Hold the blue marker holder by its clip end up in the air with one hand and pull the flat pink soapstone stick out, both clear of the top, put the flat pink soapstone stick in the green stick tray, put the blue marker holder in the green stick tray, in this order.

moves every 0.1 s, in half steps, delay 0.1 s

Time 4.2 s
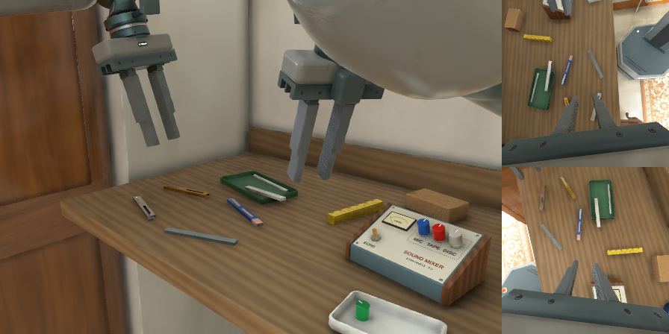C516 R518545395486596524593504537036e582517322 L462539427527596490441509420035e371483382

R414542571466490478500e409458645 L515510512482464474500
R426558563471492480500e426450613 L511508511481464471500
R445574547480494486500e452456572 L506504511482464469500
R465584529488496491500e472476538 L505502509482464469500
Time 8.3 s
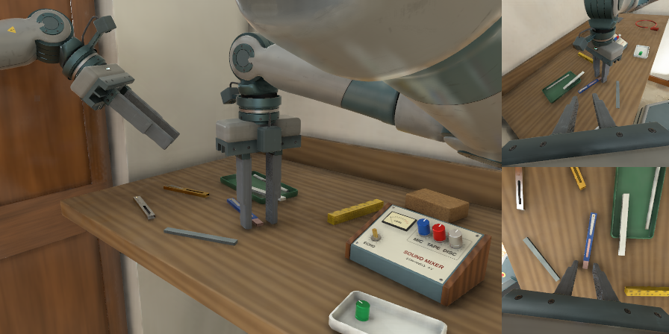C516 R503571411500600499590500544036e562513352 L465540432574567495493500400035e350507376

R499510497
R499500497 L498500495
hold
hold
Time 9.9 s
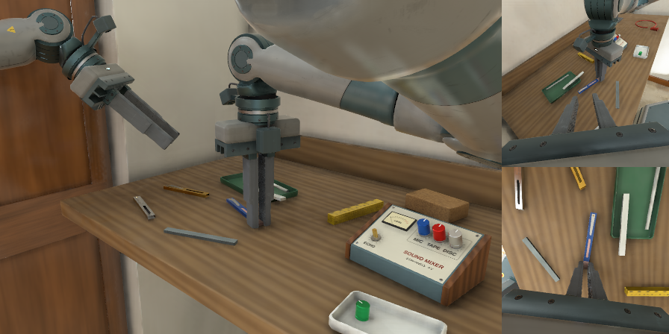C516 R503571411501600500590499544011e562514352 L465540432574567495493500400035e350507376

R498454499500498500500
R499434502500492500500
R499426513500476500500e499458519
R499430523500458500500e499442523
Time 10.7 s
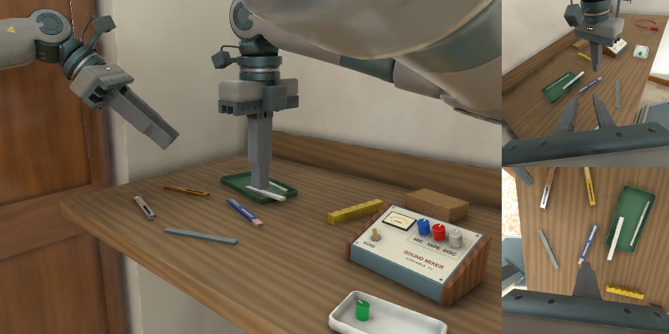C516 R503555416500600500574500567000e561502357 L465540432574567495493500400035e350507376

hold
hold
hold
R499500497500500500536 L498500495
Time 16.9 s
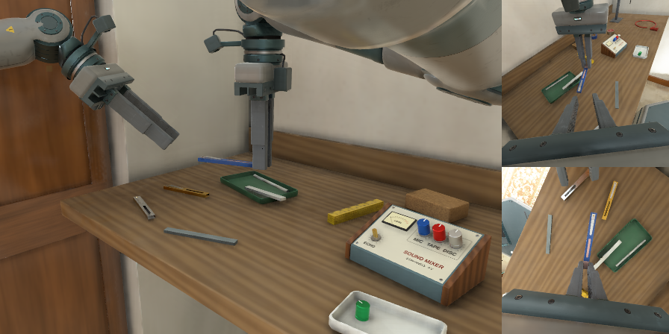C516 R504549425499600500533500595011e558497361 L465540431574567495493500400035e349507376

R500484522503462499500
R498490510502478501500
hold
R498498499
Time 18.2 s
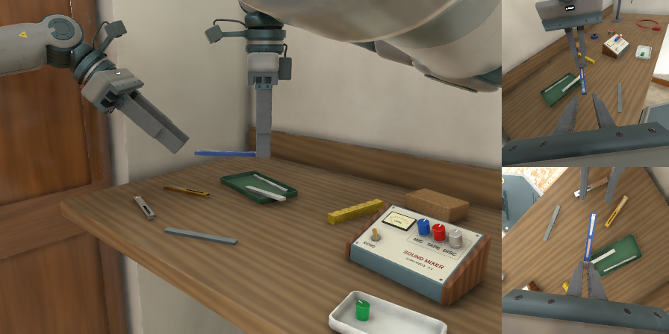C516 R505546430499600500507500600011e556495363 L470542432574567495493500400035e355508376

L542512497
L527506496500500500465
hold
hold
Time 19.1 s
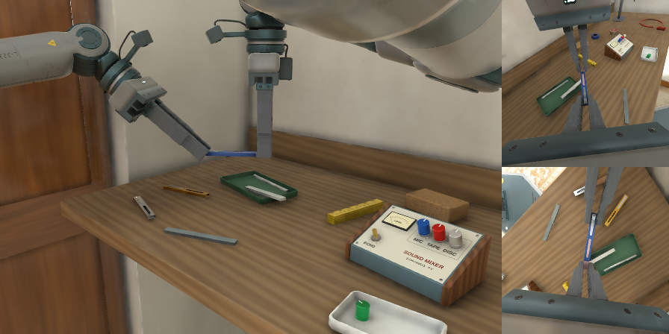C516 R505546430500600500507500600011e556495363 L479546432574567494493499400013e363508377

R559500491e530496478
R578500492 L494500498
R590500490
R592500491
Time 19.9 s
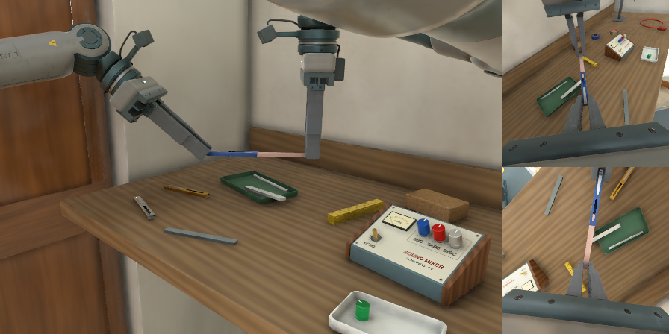C516 R528546428499600500507500600011e568493353 L480546432574567495493500400013e363508377

R521510519508536497500
R481514531510552495500
R454516540513562494500
R437516544514566493500e447516546
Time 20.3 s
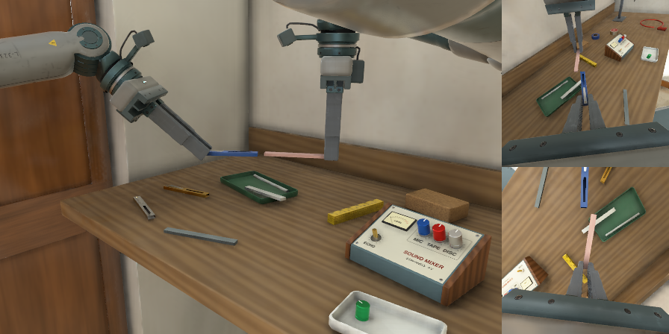C516 R535547430500600502518498598011e569493351 L480545432574567495493500400013e363508377

R431518544514566491500
R429518545513566490500
R429518545513566490500
R429524543511566489500
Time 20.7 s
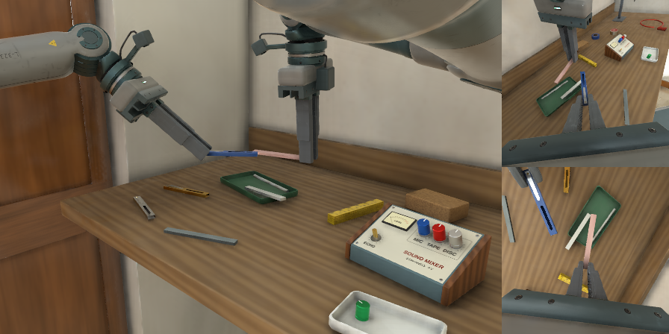C516 R525550438508599509556489582011e561495359 L480546432574567495493500400013e363509377

R434534541511564489500
R450550530508548490500
R467562519505532493500
R483556506
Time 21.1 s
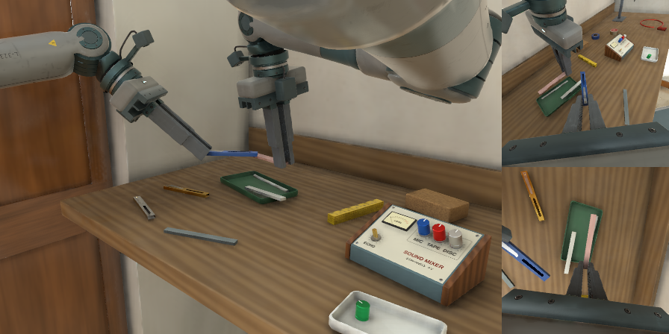C516 R516554445516598509578482560011e549499367 L480545432574567495493500400013e363508378

R491544501
hold
hold
R497504497
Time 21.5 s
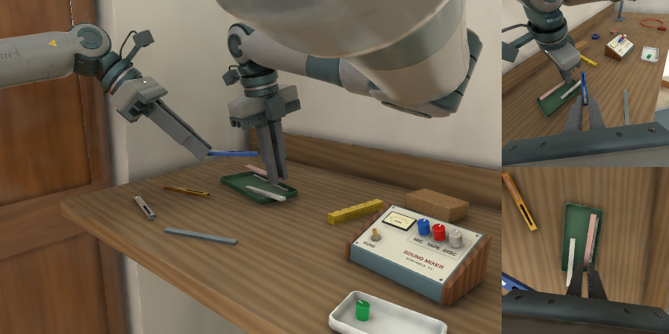C516 R513563447519598509583479552011e545503368 L480546432574567495493500400013e363508378

hold
hold
hold
R496500499
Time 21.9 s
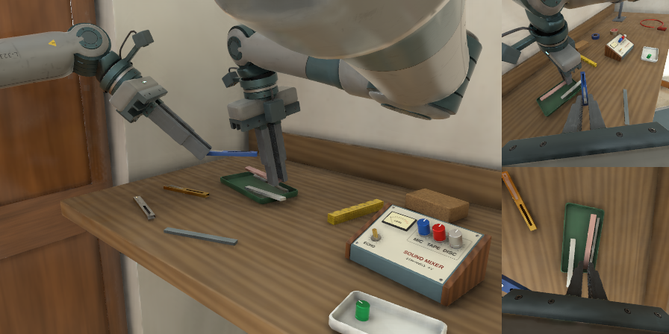C516 R513564447519598509583479552011e545503368 L480546432574567495493500400013e363508377

R494502498502500501500
R494504500
R493506502502498501500
R493508502
R494510500
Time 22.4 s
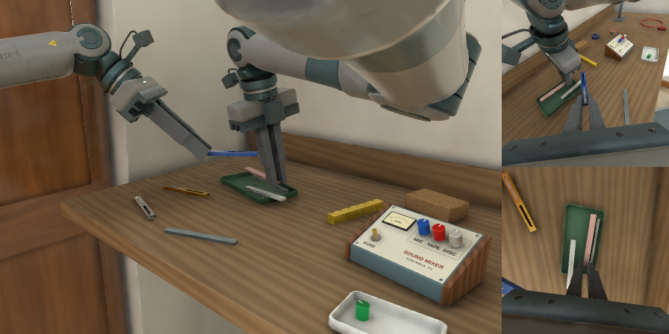C516 R512565447518598510583479552011e545503368 L480546432574567495493500400013e363508377

R496512499
R497512497
R497512497
R497510497
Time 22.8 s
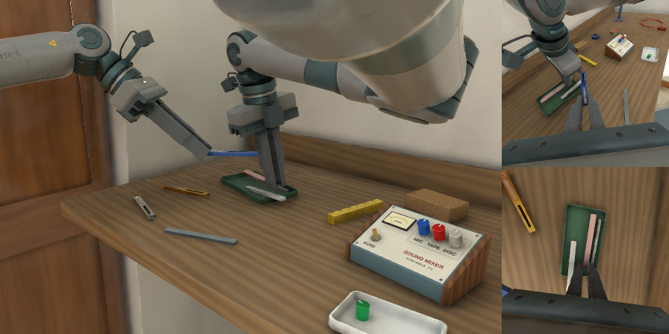C516 R512566448518598510583479552011e545504368 L480545432574567495493500400013e363508377

R497510497
R497508497
R497506497
hold
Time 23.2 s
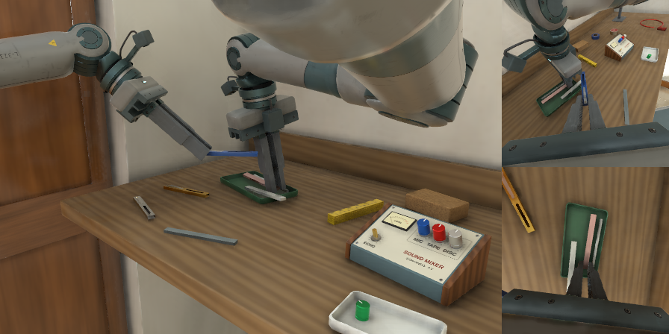C516 R512568448518598510583479552011e545505368 L480545432574567495493500400013e363508378

hold
hold
R497500497500500500510
R499500497500500500505
hold
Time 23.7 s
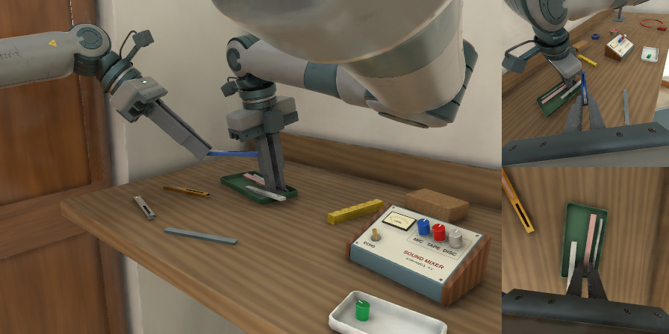C516 R512569448518598510583479552020e545505368 L480545432574567495493500400013e363508377

hold
R497498497
R497490497
R497478497
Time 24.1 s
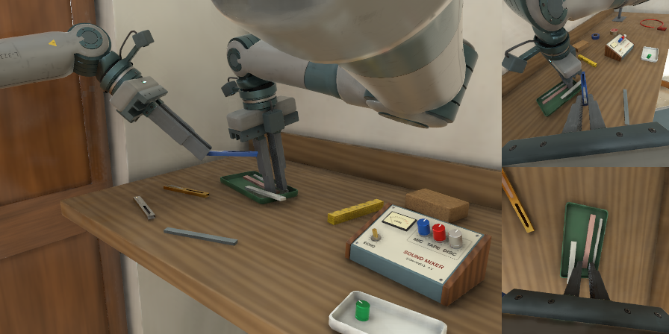C516 R512569448518598510583479552016e545505368 L480546432574567495493500400013e363508377

R497458497
R495440496500498500500
R485418488499486504500e503462510
R471406480496472505500e509454506
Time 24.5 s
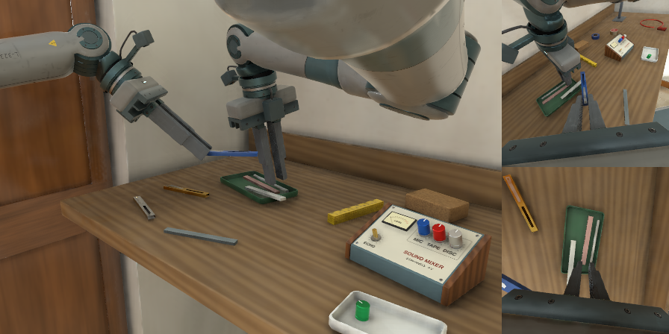C516 R512563448518598510583479552016e545503368 L480546432574567495493500400013e363508378

R456400470494456509500
R444402463492444510520
R437408458489436511500
R433418457487432510500e496458509
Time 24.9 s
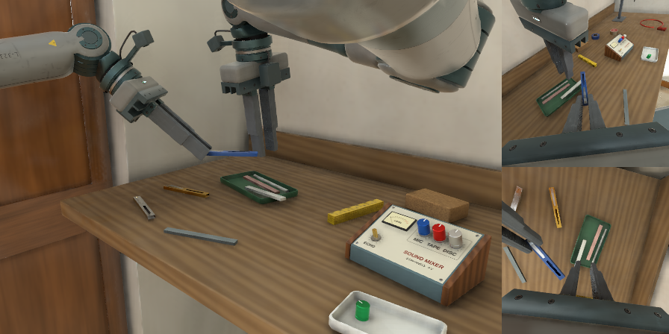C516 R505546443511599511568484572036e548495368 L480545432574567495493500400013e363508377

R433444457486432509500e494456510
R433470457484432507500
R435494457484434507500
R439506459485438505500
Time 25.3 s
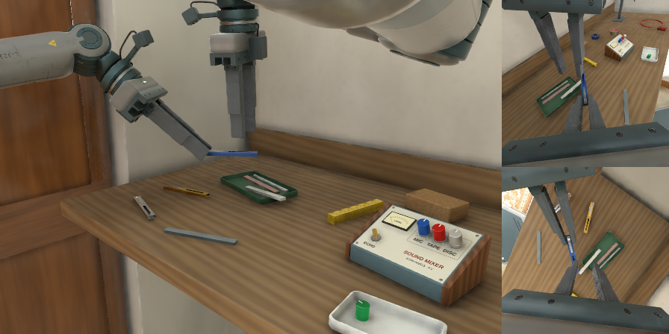C516 R496537438504600507541492591036e547488370 L480545432574567495493500400013e363509377

R451510466488450504500
R465508473492464503500
R479506483495478502500
hold
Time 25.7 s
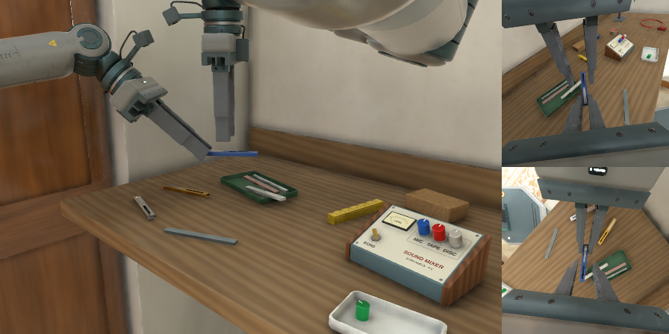C516 R488539432500600500510500600036e544488371 L480545432574567495493500400013e363509378

hold
R495500496500500500500
hold
hold
hold
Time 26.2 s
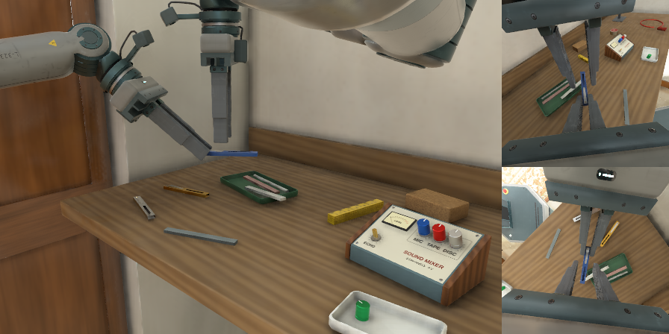C516 R487539431500600499507501600036e544489372 L480545432574567495493500400013e363508378

R499504497
R499508497
R501516498
R501522496501500498500
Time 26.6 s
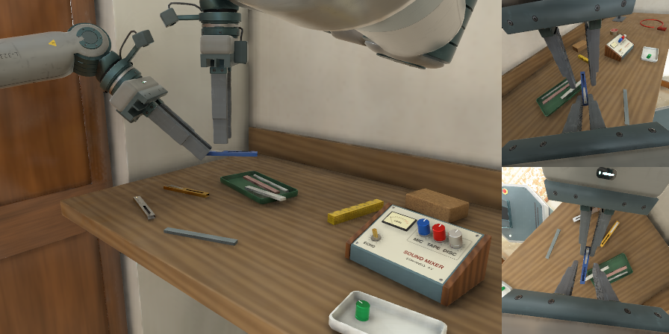C516 R487539431500600500507500600036e544489372 L480545432574567495493500400013e363508378

R501526496
R501528496
R501524498
R501518498
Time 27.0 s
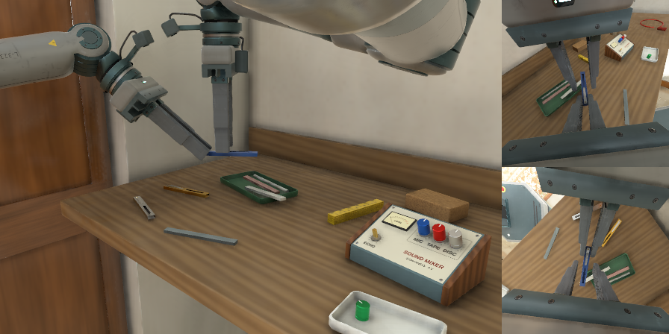C516 R488544431500600500507500600036e545491371 L480545432574567495493500400013e363509378

hold
R497504497500500500464
hold
hold
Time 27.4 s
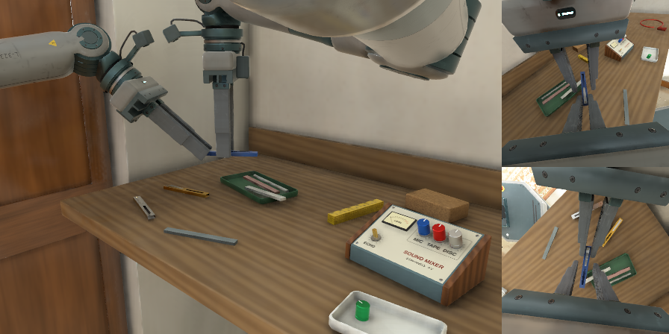C516 R488545431500600500507500600036e545492371 L480545432574567495493500400013e363508378

R497500497
L497500497501500498532
hold
hold
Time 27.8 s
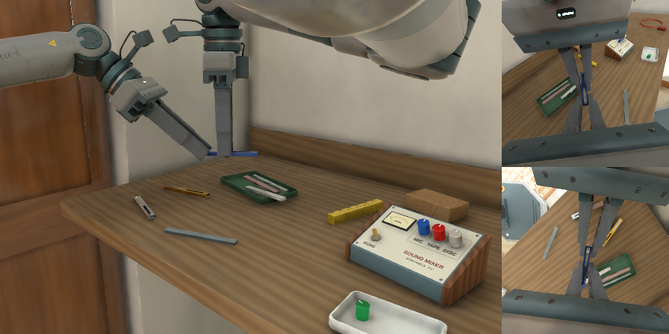C516 R488545431500600500507500600013e545492371 L480545432574567495493500400031e363509378

hold
R499500497 L497498497500500500505
R510500497 L493494497
R520500499502502501500 L483486500
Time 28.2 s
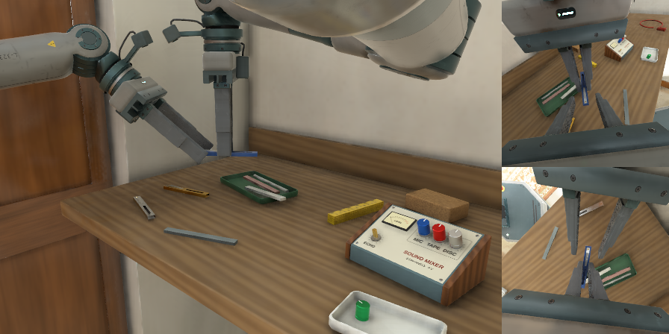C516 R488545431500600500507500600013e545492371 L479545432574567494493500400050e363509377

R532504512504516500500 L466470499
R538510530504532500500 L451456500
R532516549507548498500 L440446500
R523518563508558497500 L437446501
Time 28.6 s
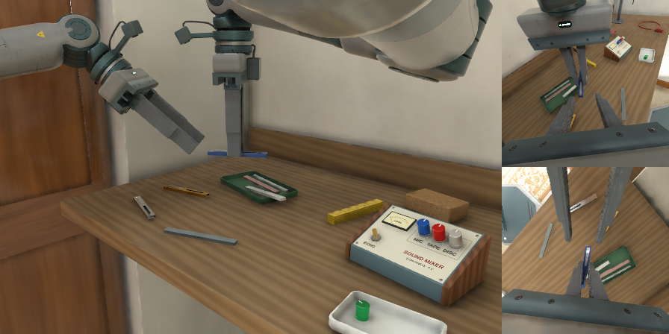C516 R493546434500600501517499599013e547492369 L474540432574567495493500400050e359507377

R511520569510564495500e459504522 L448456501
R507520574511568494500 L461466500
R507520574511568494500 L477482499500500500500
R507522574511568494500
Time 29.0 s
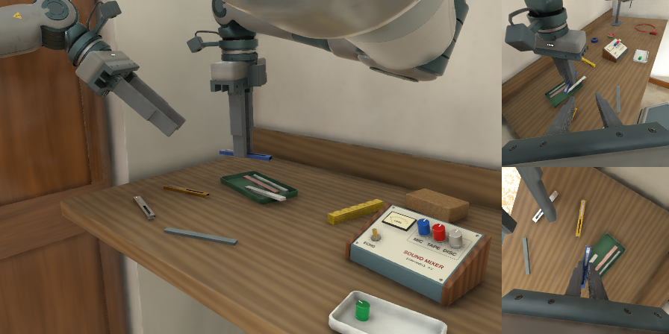C516 R496550446504600505550494586013e542493372 L467533433574567495493500400050e352503377

R508528572509566493500 L495498496
R506538567509562493500
R504552551507548492500
R501564530505532493500
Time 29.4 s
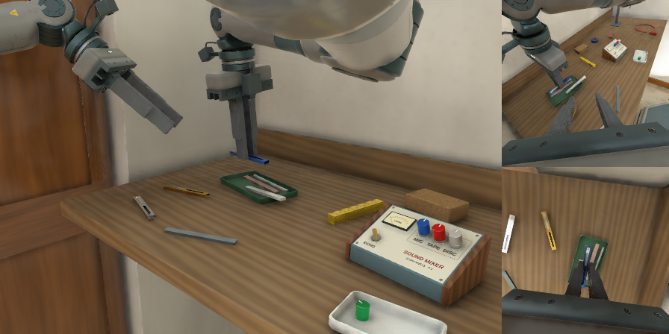C516 R498555458509599507578489562013e532493377 L466533433574567495493500400050e351503377

R499558513
R499544502503506499500
hold
hold
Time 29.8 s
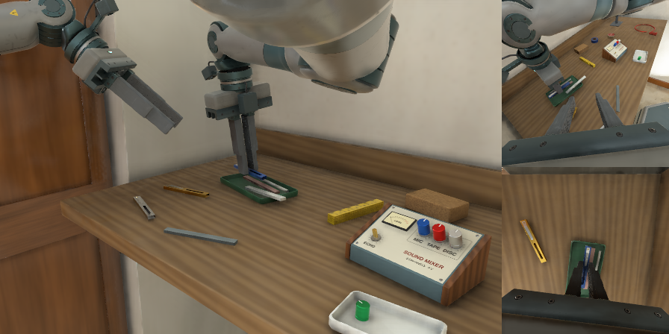C516 R498563461512599507583486554013e526497378 L466533433574567495493500400050e351503377

R495502496
hold
hold
hold
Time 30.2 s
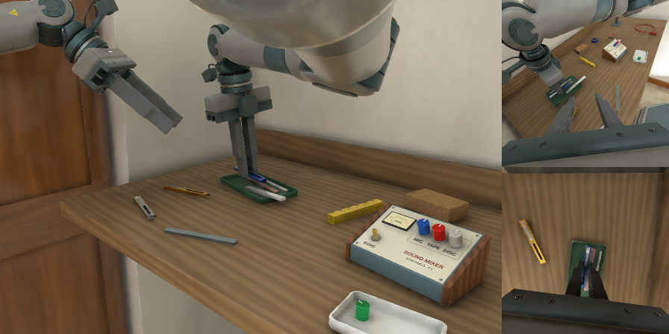C516 R498564461512599507583486554013e526498378 L466533433574567495493500400050e351503377

R498502495
R498506493
R500510494 L497500497
R500512494
R500512496
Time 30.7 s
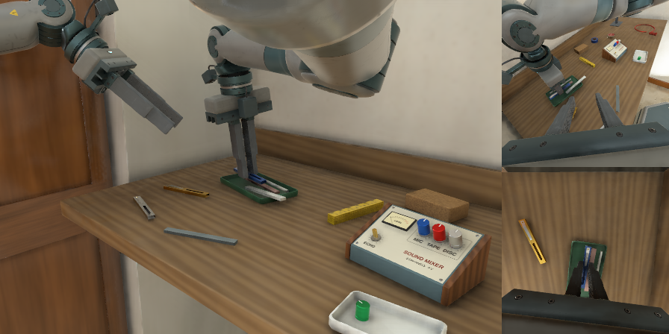C516 R498565461512599507583486554013e526498378 L466533433574567495493500400050e351503377

R498512495
R498512495
R498512495
R498510495
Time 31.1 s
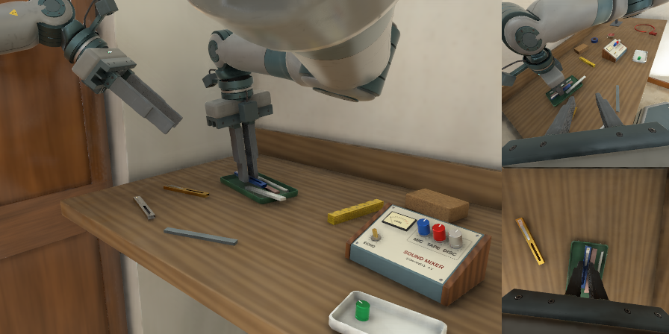C516 R498567461512599507583486554013e526499377 L466533433574567495493500400050e351503377

R497508497
R497506497
hold
hold
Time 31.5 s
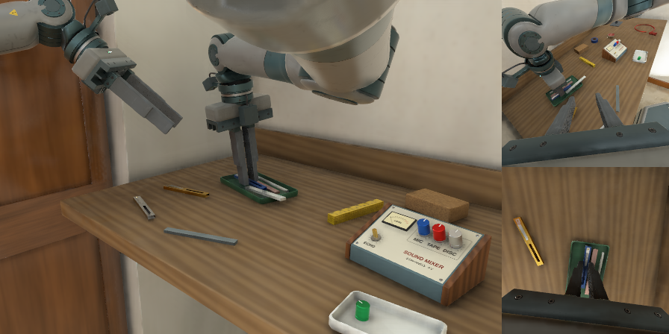C516 R498569461512599507583486554013e526500377 L466533433574567495493500400050e351503377

hold
R498500495500500500510
R498500495500500500505
R498498495
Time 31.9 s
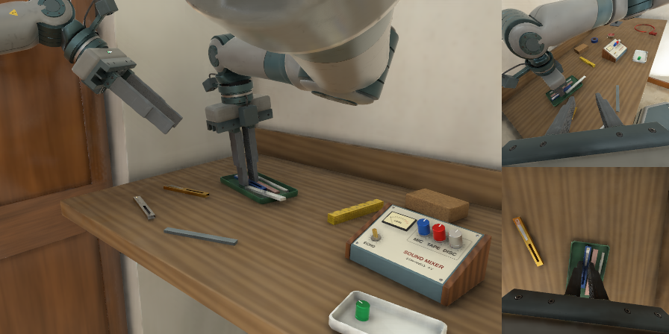C516 R498569461512599507583486554023e526500377 L466533433574567495493500400050e351503377

R498490495
R497478497
R497458497
R500438496e493466508
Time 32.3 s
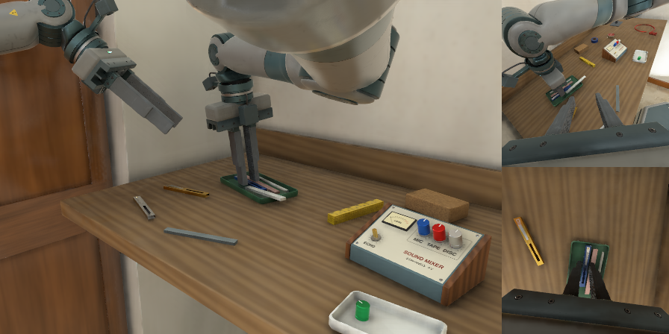C516 R498568461512599507583486554018e526500377 L466533433574567495493500400050e351503377

R511420494
R525408491
R549406485
R567410483500500500540
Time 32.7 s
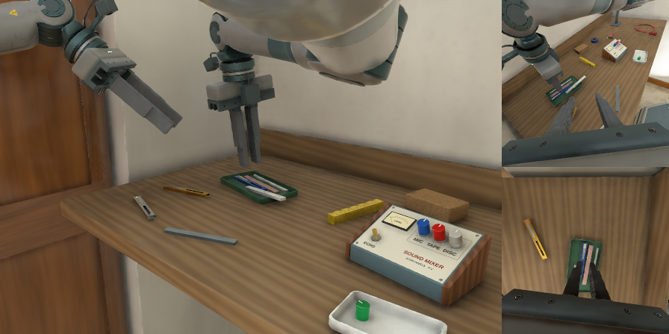C516 R500557461512599508583486554018e529494378 L466533433574567495493500400050e351503377

R579418480500500500540
R578428481500500500540
R564444484500500500540
R544460487500500500540
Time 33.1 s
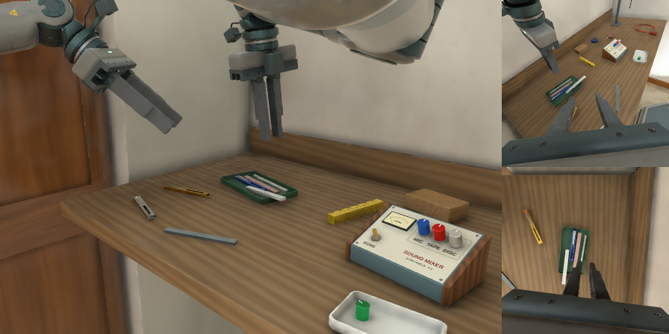C516 R512543458512599508583486554018e538487375 L466533433574567495493500400050e351503377

R523478490498500499540
R509488493498500499540
R500496496500500500540
R497498497500500500530
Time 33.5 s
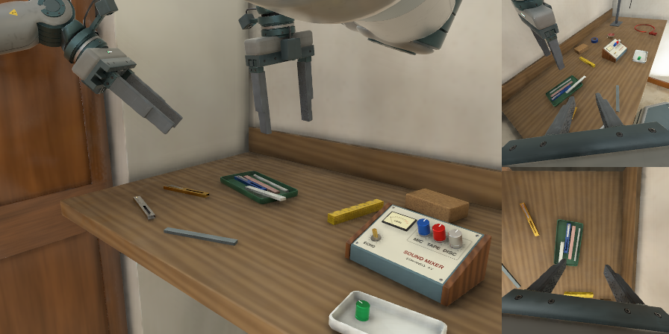C516 R518538457512599508583486554098e542485373 L466533433574567495493500400050e351503377

hold
hold
hold
hold
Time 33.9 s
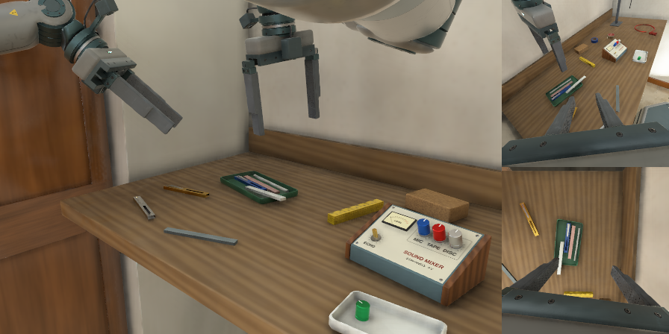C516 R518538457512599507583486554128e542485373 L466533433574567495493500400050e351503377

hold
hold
hold
hold
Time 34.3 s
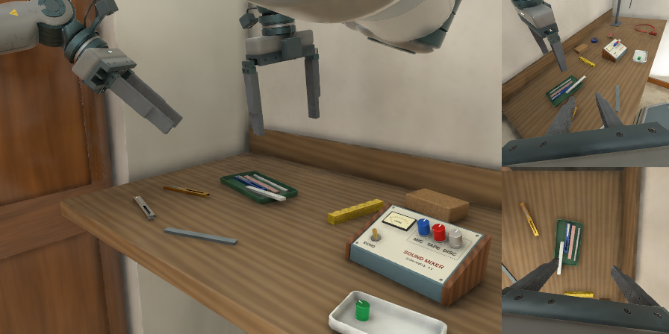C516 R518538457512599507583486554128e542485373 L466533433574567495493500400050e351503377

hold
R498500495
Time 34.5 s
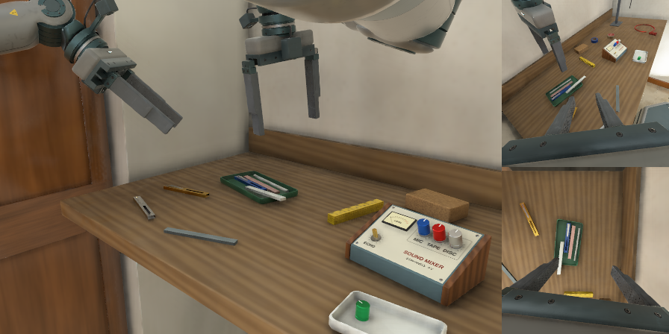C516 R518538457512599507583486554128e542485373 L466533433574567495493500400050e351503377

done
